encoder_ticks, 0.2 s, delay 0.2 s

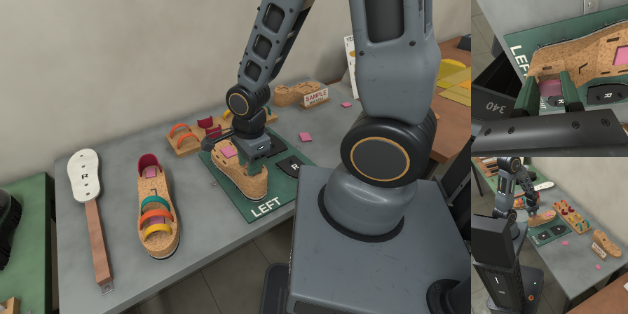R joints 23 12 145 -1 23 -64, 301 -102 117, -1 0 -100, 67 -74 0, 33. Torso joints 588. Base. Camera 203 361 555, 21 -72 -66, -97 -24 -5
2306,2181,3702,2035,2314,1321,33,588,0,0,2048

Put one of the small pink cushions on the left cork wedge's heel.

2308,2204,3702,2035,2290,1303,32,588,0,0,2048
